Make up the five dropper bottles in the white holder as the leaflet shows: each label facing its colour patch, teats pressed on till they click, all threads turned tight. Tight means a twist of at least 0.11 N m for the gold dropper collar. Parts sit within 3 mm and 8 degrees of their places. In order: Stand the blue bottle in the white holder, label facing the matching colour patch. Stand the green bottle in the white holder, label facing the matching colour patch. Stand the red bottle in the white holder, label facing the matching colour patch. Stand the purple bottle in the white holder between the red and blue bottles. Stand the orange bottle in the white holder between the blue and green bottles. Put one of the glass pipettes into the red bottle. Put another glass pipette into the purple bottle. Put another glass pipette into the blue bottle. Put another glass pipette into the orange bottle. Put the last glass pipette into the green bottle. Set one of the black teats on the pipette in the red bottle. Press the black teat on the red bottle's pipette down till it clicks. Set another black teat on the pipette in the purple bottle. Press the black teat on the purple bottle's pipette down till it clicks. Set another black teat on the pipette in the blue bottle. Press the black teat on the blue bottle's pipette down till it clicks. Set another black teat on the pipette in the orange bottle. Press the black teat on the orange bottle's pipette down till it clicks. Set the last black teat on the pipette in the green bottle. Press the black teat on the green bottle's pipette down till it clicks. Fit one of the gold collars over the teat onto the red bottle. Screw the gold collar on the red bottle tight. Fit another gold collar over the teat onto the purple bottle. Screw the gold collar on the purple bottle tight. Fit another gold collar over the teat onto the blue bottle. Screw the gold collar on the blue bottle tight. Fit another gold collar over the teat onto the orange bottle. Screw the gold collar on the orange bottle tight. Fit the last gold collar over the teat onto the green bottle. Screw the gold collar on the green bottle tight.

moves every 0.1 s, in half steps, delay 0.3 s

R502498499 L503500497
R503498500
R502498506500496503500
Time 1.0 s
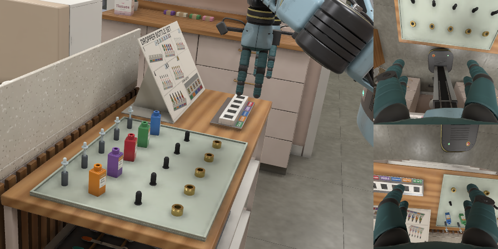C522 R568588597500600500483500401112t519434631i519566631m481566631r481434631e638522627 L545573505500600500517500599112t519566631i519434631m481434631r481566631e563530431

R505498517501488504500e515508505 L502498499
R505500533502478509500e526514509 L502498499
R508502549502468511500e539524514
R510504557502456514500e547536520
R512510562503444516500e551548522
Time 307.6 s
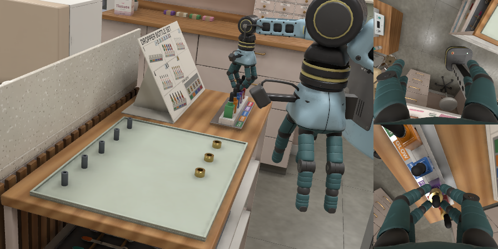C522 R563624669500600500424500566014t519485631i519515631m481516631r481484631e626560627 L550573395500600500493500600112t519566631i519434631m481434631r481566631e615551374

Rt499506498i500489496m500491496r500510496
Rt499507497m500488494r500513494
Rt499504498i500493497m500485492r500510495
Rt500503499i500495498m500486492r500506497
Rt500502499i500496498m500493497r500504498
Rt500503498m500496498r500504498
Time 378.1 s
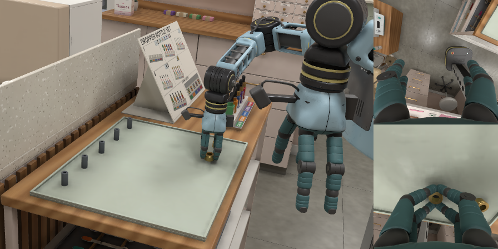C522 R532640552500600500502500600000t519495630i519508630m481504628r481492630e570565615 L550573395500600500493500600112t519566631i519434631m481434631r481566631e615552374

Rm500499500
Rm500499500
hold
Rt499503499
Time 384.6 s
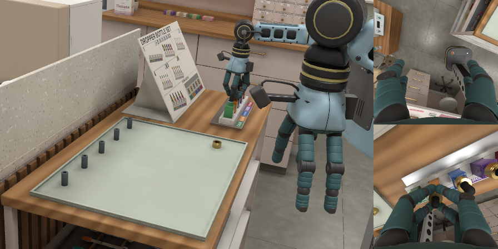C522 R555624641500600500579500561000t519494630i519507629m481506629r481493629e630565625 L550573395500600500493500600112t519566631i519434631m481434631r481566631e615551374

R503500500500650500500e502510499
R503500500500650500500
R502500499500650500500
R503500500500650500500e496502501
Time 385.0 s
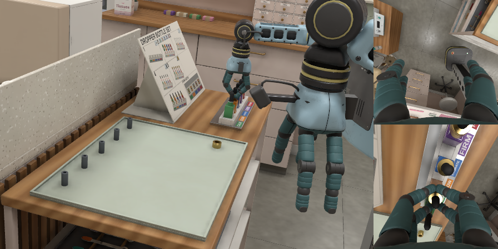C522 R555624641500600500598500482000t519494630i519507629m481506629r481493629e630565625 L550573395500600500493500600112t519566631i519434631m481434631r481566631e615551374

R503500500500650500500
R503500500500650500500e497508500
R503500500500650500500
R503500500500650500500e497508500
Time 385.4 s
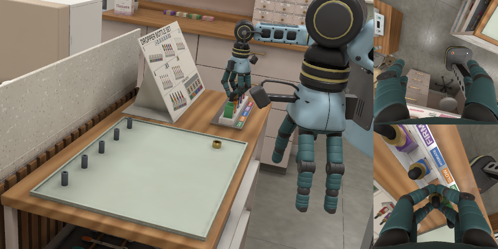C522 R555624641500600500553500415000t519494630i519507629m481506629r481493629e630565625 L550573395500600500493500600112t519566631i519434631m481434631r481566631e615552374

R503500500500650500500
R502500499500650500500e497508500
R502500499500650500500
R503500500498650501500
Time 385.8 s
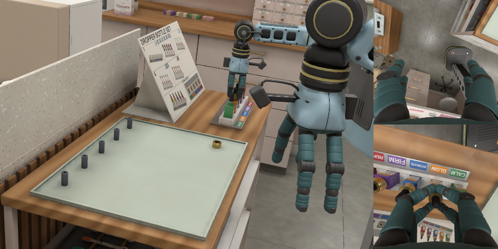C522 R555624641500600500483500401000t519494630i519507629m481506629r481493629e630566625 L550573395500600500493500600112t519566631i519434631m481434631r481566631e615551374

R503500500498650501500e502506499
R503500500500624500500
R503500500500580500500
hold
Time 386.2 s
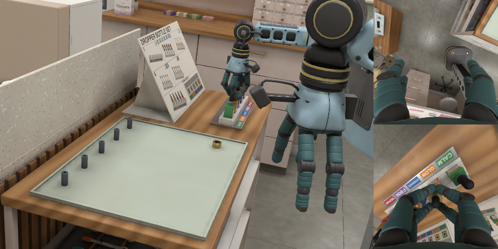C522 R555624641500600500415500447000t519494630i519507629m481506629r481493629e630567625 L550573395500600500493500600112t519566631i519434631m481434631r481566631e615551374

hold
hold
hold
hold
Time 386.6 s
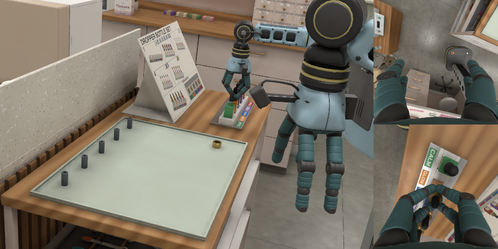C522 R555624641500600500401500489000t519494630i519507629m481506629r481493629e630567625 L550573395500600500493500600112t519566631i519434631m481434631r481566631e615551374

Rt500492501i500509502m500509502r500492502
Rt500491501
Rt500490501i500509502m500512503r500492502
Rt500495500i500511501m500514502r500495500
Rt500499500i500504500m500506501r500498500
Ri500500499m500499500
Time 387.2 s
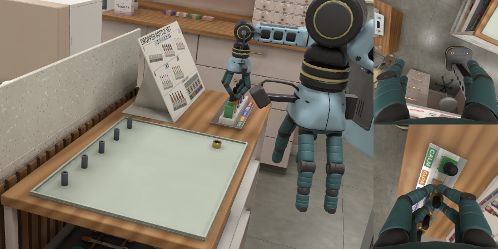C522 R555624641500600500401500489010t519487631i519513631m481512630r481487631e630567625 L550573395500600500493500600112t519566631i519434631m481434631r481566631e615551374

hold
Ri500497500
hold
hold
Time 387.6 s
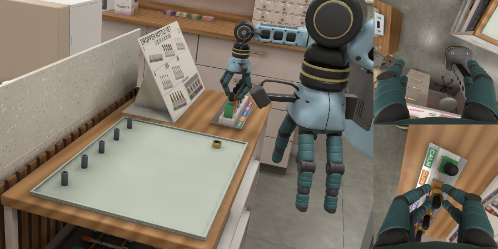C522 R555625641500600500401500489017t519484631i519518631m481519632r481485631e630567625 L550573395500600500493500600112t519566631i519434631m481434631r481566631e615551374

R502498499500476500500m500499500
R502496499500450500500
R502496499500430500500e500502500
R502496499500418500500
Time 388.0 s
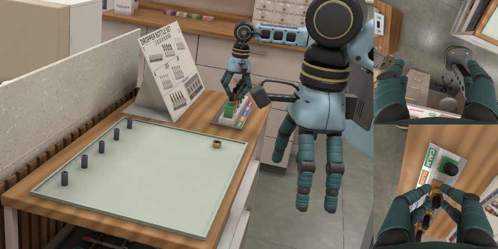C522 R555624641500600500401500486015t519485631i519516631m481516631r481484631e630567625 L550573395500600500493500600112t519566631i519434631m481434631r481566631e615551374

R503496500500396500500
R503498500500372500500e500498500
R501498502500354500500
R500498500500344500500e500498500
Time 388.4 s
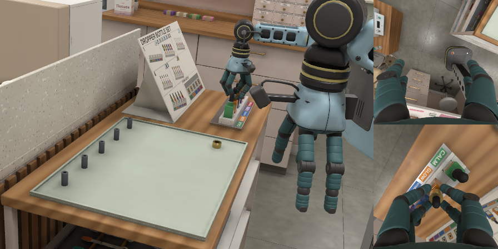C522 R555624641500600500416500445015t519485631i519515631m481515631r481484631e630567625 L550573395500600500493500600112t519566631i519434631m481434631r481566631e615552374

R502498499500340500500
R502500499500340500500e500500500
R503500500500340500500
R503500500500340500500
